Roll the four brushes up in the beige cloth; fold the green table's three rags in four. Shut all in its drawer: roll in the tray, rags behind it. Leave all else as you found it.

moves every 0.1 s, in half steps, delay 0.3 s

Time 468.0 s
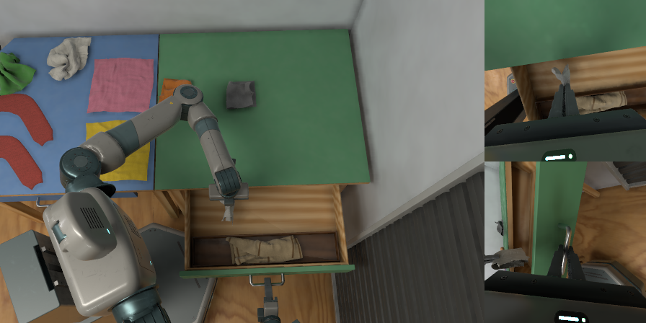C570 R523908278497562579503579438012e471852160 L488876343500600500600500504003e450823418

hold
hold
L512514500501500506500
L526528500500500512500
L539538499499500516500
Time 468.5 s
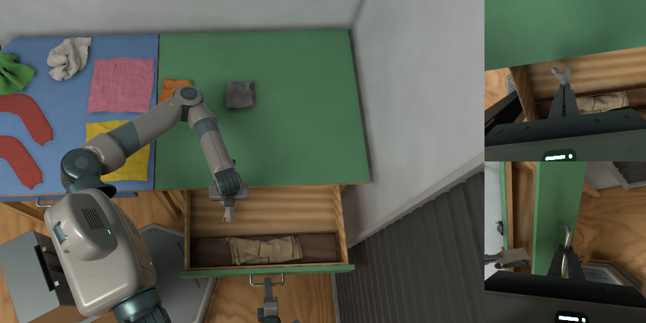C570 R523908278497562579503579438012e472852159 L487876343500600500600500504003e450824418

L543540500499500516500
L545540501500500514500
L545540501500500512500
L547540502500500512500
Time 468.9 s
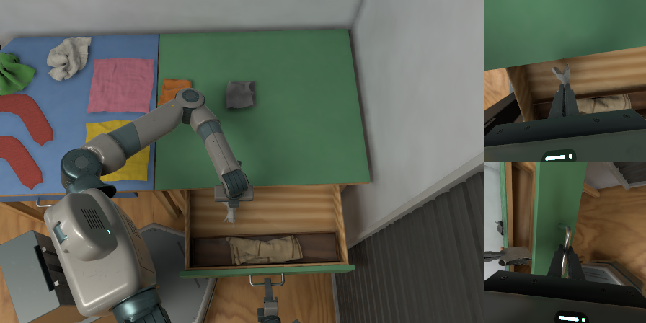C570 R523908278497562579503579439012e472852159 L492881343493600500600507504003e453825414

L549540501500500512500
L552538501500500512500
L553538499499500509500
L555536500499500509500
